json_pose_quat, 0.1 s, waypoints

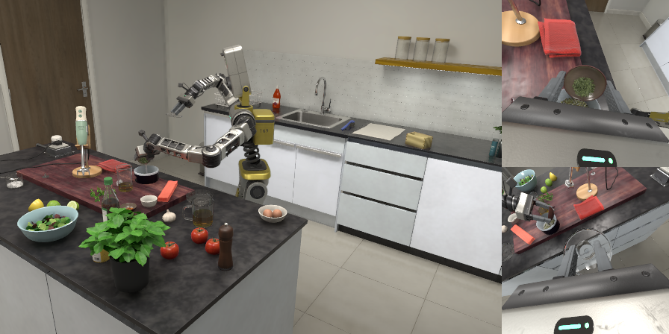R 422 -122 300, 65 44 -62, 56 -83 0, 31. L 566 186 137, 38 -70 -60, -88 -48 1, 70. Base. Camera 258 2146 831, -12 -93 -36, -99 11 3
{"right": {"position": [0.422, -0.122, 0.300], "rotation": [0.128, -0.861, -0.265, -0.414], "gripper": 0.031}, "left": {"position": [0.566, 0.186, 0.137], "rotation": [0.229, 0.770, -0.457, 0.381], "gripper": 0.070}, "base": [0.000, 0.000, 0.000]}

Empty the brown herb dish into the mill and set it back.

{"right": {"position": [0.423, -0.122, 0.300], "rotation": [0.128, -0.861, -0.265, -0.415], "gripper": 0.021}, "left": {"position": [0.565, 0.190, 0.141], "rotation": [0.284, 0.717, -0.425, 0.474], "gripper": 0.060}, "base": [0.001, 0.000, 0.001]}
